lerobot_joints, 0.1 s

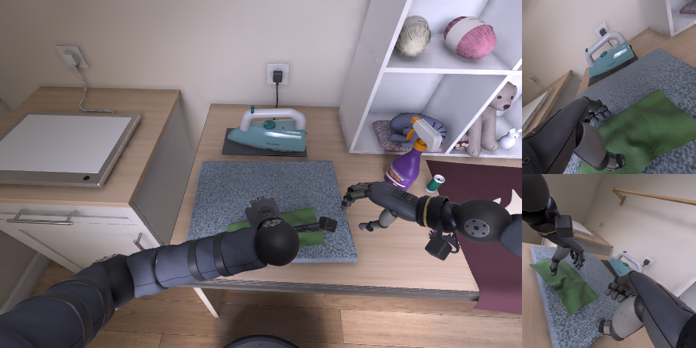R joints 19 82 -47 125 87 -16 -9, 424 -220 864, 13 37 -92, 74 58 34, 43, tips 14 18 124, 21 76 125, 4 76 125, -13 77 122, -27 79 110. L joints 36 11 -74 113 -6 -106 85, 430 -25 800, 11 -3 -99, -97 -22 -10, 74, tips 15 -2 124, 21 -91 125, 4 -92 125, -13 -92 122, -28 -93 108. Torso joints 661. Base. Head 0 50. Camera 127 0 1368, 64 0 -77, 0 -100 0
{"right_j1.pos": 18.9, "right_j2.pos": 81.6, "right_j3.pos": -47.0, "right_j4.pos": 124.7, "right_j5.pos": 86.9, "right_j6.pos": -15.5, "right_j7.pos": -9.5, "right_grip.pos": 45, "right_thumb_x.pos": 14.5, "right_thumb_y.pos": 17.9, "right_thumb_z.pos": 124.1, "right_index_x.pos": 21.3, "right_index_y.pos": 76.0, "right_index_z.pos": 125.2, "right_middle_x.pos": 3.5, "right_middle_y.pos": 75.7, "right_middle_z.pos": 125.2, "right_ring_x.pos": -12.7, "right_ring_y.pos": 76.8, "right_ring_z.pos": 121.8, "right_little_x.pos": -27.1, "right_little_y.pos": 78.5, "right_little_z.pos": 109.7, "left_j1.pos": 35.7, "left_j2.pos": 11.1, "left_j3.pos": -74.4, "left_j4.pos": 112.9, "left_j5.pos": -5.7, "left_j6.pos": -106.4, "left_j7.pos": 85.0, "left_grip.pos": 77, "left_thumb_x.pos": 14.7, "left_thumb_y.pos": -2.2, "left_thumb_z.pos": 124.1, "left_index_x.pos": 21.1, "left_index_y.pos": -91.4, "left_index_z.pos": 125.2, "left_middle_x.pos": 4.0, "left_middle_y.pos": -91.8, "left_middle_z.pos": 125.1, "left_ring_x.pos": -12.9, "left_ring_y.pos": -92.2, "left_ring_z.pos": 121.7, "left_little_x.pos": -27.6, "left_little_y.pos": -93.0, "left_little_z.pos": 107.8, "t1.pos": 661.1, "forward.pos": 0.0, "left.pos": 0.0, "turn_left.pos": 0.0, "pan.pos": 0.0, "tilt.pos": 50.1}

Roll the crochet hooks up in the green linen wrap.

{"right_j1.pos": 18.9, "right_j2.pos": 81.6, "right_j3.pos": -47.0, "right_j4.pos": 124.7, "right_j5.pos": 86.9, "right_j6.pos": -15.5, "right_j7.pos": -9.5, "right_grip.pos": 45, "right_thumb_x.pos": 14.7, "right_thumb_y.pos": 18.2, "right_thumb_z.pos": 124.1, "right_index_x.pos": 21.3, "right_index_y.pos": 75.3, "right_index_z.pos": 125.1, "right_middle_x.pos": 3.5, "right_middle_y.pos": 75.8, "right_middle_z.pos": 125.1, "right_ring_x.pos": -12.7, "right_ring_y.pos": 77.0, "right_ring_z.pos": 121.8, "right_little_x.pos": -27.2, "right_little_y.pos": 77.8, "right_little_z.pos": 109.7, "left_j1.pos": 35.6, "left_j2.pos": 11.2, "left_j3.pos": -73.1, "left_j4.pos": 111.8, "left_j5.pos": -3.8, "left_j6.pos": -105.5, "left_j7.pos": 84.3, "left_grip.pos": 83, "left_thumb_x.pos": 14.7, "left_thumb_y.pos": 1.3, "left_thumb_z.pos": 124.1, "left_index_x.pos": 21.1, "left_index_y.pos": -94.8, "left_index_z.pos": 125.2, "left_middle_x.pos": 3.9, "left_middle_y.pos": -95.2, "left_middle_z.pos": 125.1, "left_ring_x.pos": -12.9, "left_ring_y.pos": -95.3, "left_ring_z.pos": 121.7, "left_little_x.pos": -27.5, "left_little_y.pos": -96.2, "left_little_z.pos": 106.4, "t1.pos": 661.1, "forward.pos": -0.1, "left.pos": 0.0, "turn_left.pos": 0.0, "pan.pos": 0.0, "tilt.pos": 50.0}
